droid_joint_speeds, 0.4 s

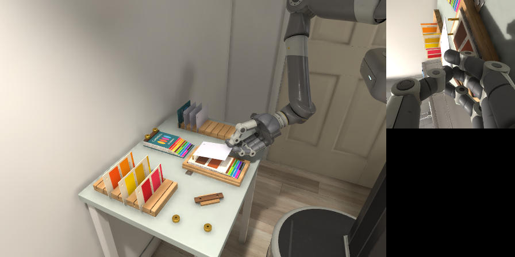R joints 39 84 23 129 105 74 -56, 507 156 84, 70 63 -33, -32 -15 -94, 0, tips 0 -7 174, 30 -1 174, 0 11 178, -30 -3 173. Torso joints 893. Base. Camera 369 869 599, 32 -79 -53, -93 -37 -1

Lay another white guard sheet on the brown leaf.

[-0.02, 0.00, 0.01, -0.04, 0.02, -0.02, 0.04, 1.00, 0.000, 0.000, 0.000, 0.000, 0.000, 0.000, 0.000, 0.000, 0.000, 0.000, 0.000, 0.000, 0.000, 0.000, 0.000, 0.000]
